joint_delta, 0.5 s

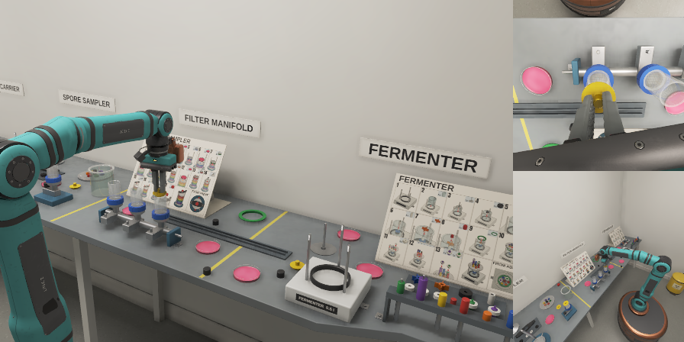R joints -26 -11 108 0 84 -6, 490 211 193, 0 0 -100, -53 85 0, 13. Base. Camera -167 -1050 745, 62 72 -33, 76 -64 3

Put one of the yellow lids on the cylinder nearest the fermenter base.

R500500509500490500512 B500500500
